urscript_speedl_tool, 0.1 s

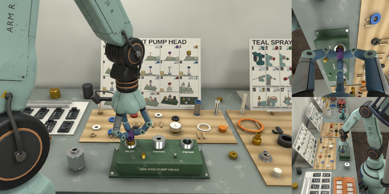R -47 419 588, 2 100 1, 59 -2 81, 18, tips 0 -18 133, 14 8 133, -15 8 133. Base. Camera 501, 0 45 89, 100 0 0

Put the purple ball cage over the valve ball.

speedl(in_tool([0.000, 0.000, 0.000, 0.00, 0.00, 0.00]), a=5)
rq_move(250)
set_thumb([0.000, 0.000, 0.000])
set_index([0.000, 0.000, 0.000])
set_middle([0.000, 0.000, 0.000])
set_base([0.000, 0.000, 0.00])
